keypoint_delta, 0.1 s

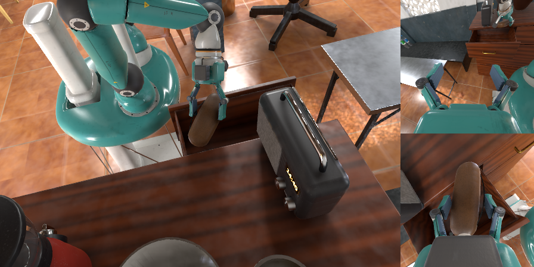R -49 573 478, -11 78 -61, -92 15 35, 69. L -47 422 1044, 51 29 -81, -86 25 -45, 96. Camera 815, -10 80 59, 99 12 0

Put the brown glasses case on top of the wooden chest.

R497495492498501505514499493 L500500500
